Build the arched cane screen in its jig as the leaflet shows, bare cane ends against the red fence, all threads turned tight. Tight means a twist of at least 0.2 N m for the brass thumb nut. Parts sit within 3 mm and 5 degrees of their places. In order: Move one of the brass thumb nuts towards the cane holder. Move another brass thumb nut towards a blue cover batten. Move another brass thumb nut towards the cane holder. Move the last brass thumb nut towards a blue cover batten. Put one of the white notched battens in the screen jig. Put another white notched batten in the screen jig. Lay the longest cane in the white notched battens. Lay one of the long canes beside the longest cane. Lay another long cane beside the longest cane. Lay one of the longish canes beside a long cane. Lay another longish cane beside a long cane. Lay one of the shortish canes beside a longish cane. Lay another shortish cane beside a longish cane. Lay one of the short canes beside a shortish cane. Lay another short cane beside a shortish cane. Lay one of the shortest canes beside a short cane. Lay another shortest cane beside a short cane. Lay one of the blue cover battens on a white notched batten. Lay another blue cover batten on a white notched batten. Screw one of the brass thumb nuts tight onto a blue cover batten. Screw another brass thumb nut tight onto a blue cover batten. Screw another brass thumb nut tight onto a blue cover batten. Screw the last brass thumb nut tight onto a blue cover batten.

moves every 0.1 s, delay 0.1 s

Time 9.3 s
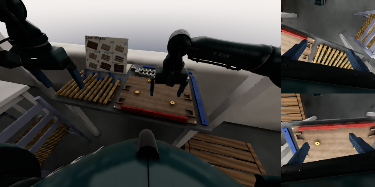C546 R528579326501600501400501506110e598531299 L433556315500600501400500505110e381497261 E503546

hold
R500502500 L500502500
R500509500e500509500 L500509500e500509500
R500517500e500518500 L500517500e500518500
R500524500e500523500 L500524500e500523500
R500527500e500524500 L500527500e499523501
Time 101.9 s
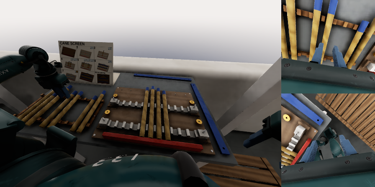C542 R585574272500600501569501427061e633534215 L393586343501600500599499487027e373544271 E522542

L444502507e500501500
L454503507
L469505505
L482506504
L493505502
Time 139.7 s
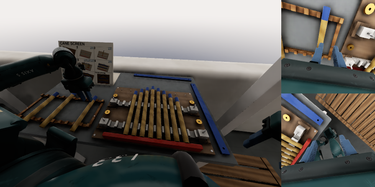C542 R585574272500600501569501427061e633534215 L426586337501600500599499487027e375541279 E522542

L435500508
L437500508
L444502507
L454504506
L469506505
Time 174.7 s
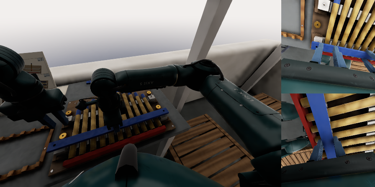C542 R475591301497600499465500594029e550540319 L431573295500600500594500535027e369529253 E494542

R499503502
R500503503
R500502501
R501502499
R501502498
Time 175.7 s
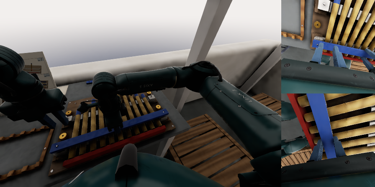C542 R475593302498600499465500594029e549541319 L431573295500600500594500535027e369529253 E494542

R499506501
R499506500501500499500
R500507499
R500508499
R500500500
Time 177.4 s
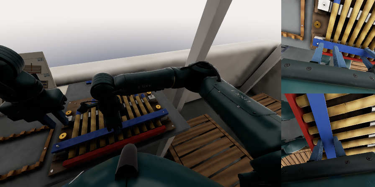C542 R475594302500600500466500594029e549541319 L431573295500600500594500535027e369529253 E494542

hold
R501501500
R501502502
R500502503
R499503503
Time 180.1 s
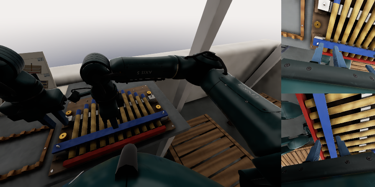C542 R475580302500600500466500594042e548533318 L431573295500600500594500535027e369529253 E494542

hold
hold
hold
B500500505
B501501514
B502501525
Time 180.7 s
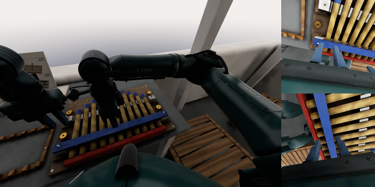C542 R474579302500600500466500594042e547533318 L431573295500600500594500535027e369529253 E494542

B504502536
B505502546
B505503554
R500500500 B505503562
B506503569
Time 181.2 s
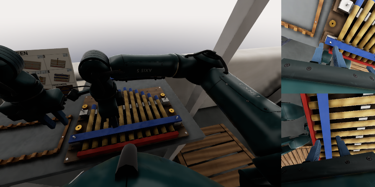C542 R474579302500600500466500594042e547533318 L431573295500600500594500535027e369529253 E494542

B507503575
B507504578
B507504581
B507504582
B507504581
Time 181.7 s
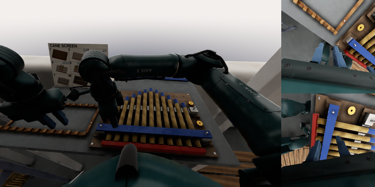C542 R475579302500600500466500594042e548533318 L431573295500600500594500535027e369529253 E494542

B507504579
B507504576
B506503570
B505503564
B505503556
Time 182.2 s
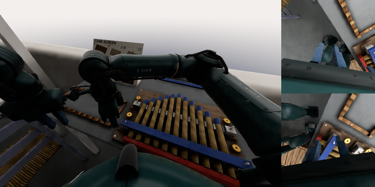C542 R475579302500600500466500594042e548533318 L431573295500600500594500535027e369529253 E494542

B504502547
B504502537
B503501527
B502501517
hold
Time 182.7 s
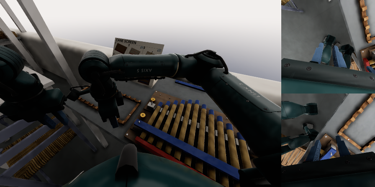C542 R475579302500600500466500594042e548533318 L431573295500600500594500535027e369529253 E494542

hold
hold
hold
hold
E496500
E478500
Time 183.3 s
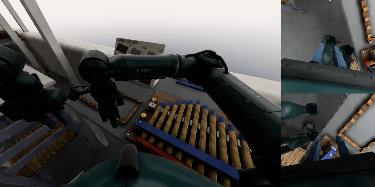C542 R474579302500600500465500594042e547533319 L431573294500600500594500535027e369529253 E494542

E453500
E436500
E440500
hold
hold
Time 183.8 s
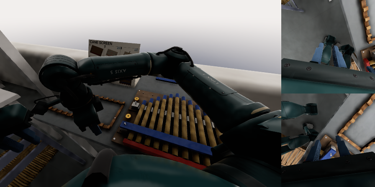C542 R457579293500600500443500582042e523533328 L417573275500600500582500558027e368529219 E479542

hold
hold
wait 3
R505500504500502500500
R511501510500504500500
R521501519500507500500
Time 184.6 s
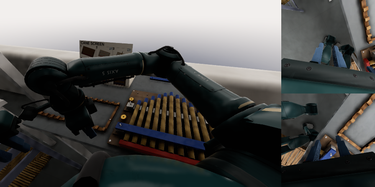C542 R457579293500600500442500582042e524533329 L416573273500600500580500559027e368529216 E478542

R530501528500509500500
R539502536500509500500
R545503542500509500500
R548502544500510500500
R548502544500510500500
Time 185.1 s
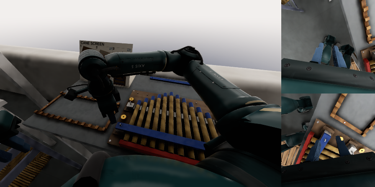C542 R476580311500600500456499590042e551536334 L416573273500600500580500559027e368529216 E478542

R548502544500509500500
R548503545500509500500
R548502545500510500500
R547502545500510500500
R547502545500509499500
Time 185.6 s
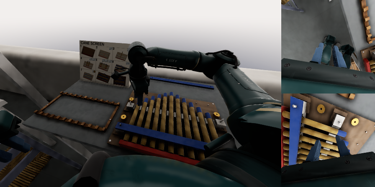C542 R502582335499600500473500596042e579539329 L416573273500600500580500559027e368529216 E478542

R548503545500509499500
R548502545500510500500
R548502545501510500500e526499486
R548502545501510500500e520498488
R547502545501509500500e515499491
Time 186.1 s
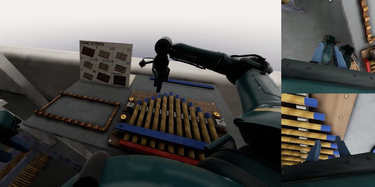C542 R528583358500600500490500599042e594539322 L416573273500600500580500559027e368529216 E478542

R548503546500509500500e509500494
R548503546501510500500e504500498
R547502546501510500500e500499500
R547502546501509500500e494499504
R547502547501509500500e486498509
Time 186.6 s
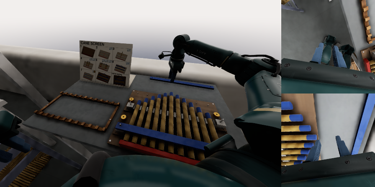C542 R551585380500600499506501600042e597539320 L416573273500600500580500559027e368530216 E478542

R546503546501510500500e479498513
R540504541501510500500e474496514
R533506534501509499500
R522508523501507499500
R511509513501505499500
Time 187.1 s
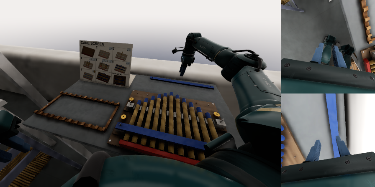C542 R576587402499600499525501597042e582537328 L416573273500600500580500559027e368529216 E478542

R504506506501503499500
R500502503
hold
hold
R499507500
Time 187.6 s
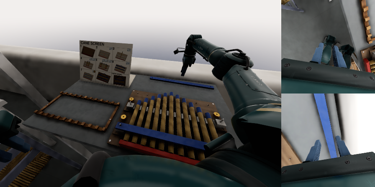C542 R578589404500600500528500596042e580538329 L416573273500600500580500559027e368529216 E478542

R499514500
R500525500501501501500
R500532501
R500532500500501500500
R499527500
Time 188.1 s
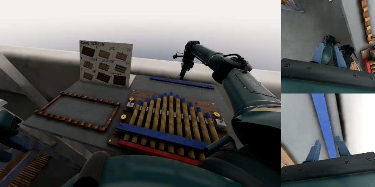C542 R578601404500600500529500596042e581544329 L416573273500600500580500559027e368529216 E478542

R500520500
R500515501
R499509500
hold
R501500500
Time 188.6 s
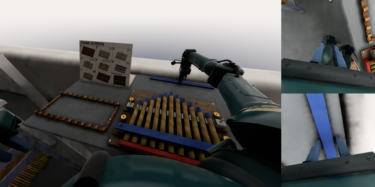C542 R577609404500600500529500596042e580547329 L416573273500600500580500559027e368529216 E478542

R501500500500500500460
R500500501500500500460
R500500500500500500460
R500499500500500500467
hold
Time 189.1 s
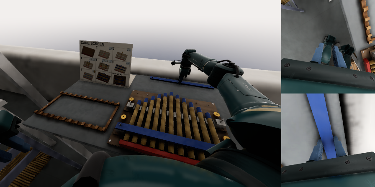C542 R578609404500600500529500596029e580547329 L416573273500600500580500559027e368529216 E478542

hold
R499500500
hold
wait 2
R500493500
R500485499
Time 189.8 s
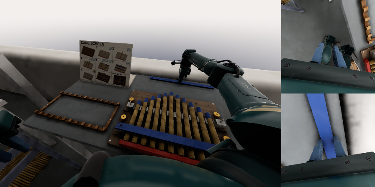C542 R577609404500600500529500596029e579547329 L416573273500600500580500559027e368529216 E478542

R500472498
R498461494
R493456484
R488459472
R483471461499499500500
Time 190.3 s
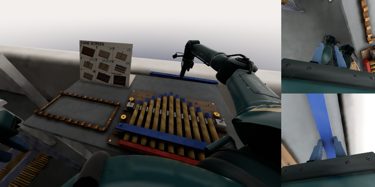C542 R575591400500600501529499596029e591539324 L416573273500600500580500559027e368529216 E478542

R478484453
R476494449498499500500
R476499447498499500500
R476501448
R475501448499499500500
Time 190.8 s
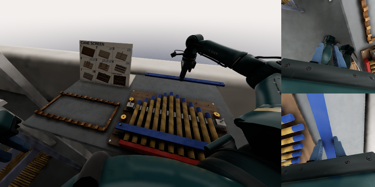C542 R564585375501600501528499596029e606539312 L416573273500600500580500559027e368529216 E478542

R475501448
R476501448498499500500
R476501449498499500500
R476501449498499499500
R476501449
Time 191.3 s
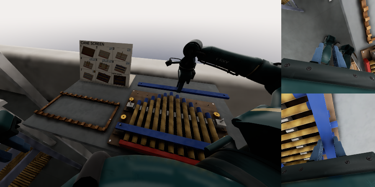C542 R551585349501600501526499596029e612539305 L416573273500600500580500559027e368529216 E478542

R476501449499499500500
R477501453499498500500
R480502459
R487505473
R493507486
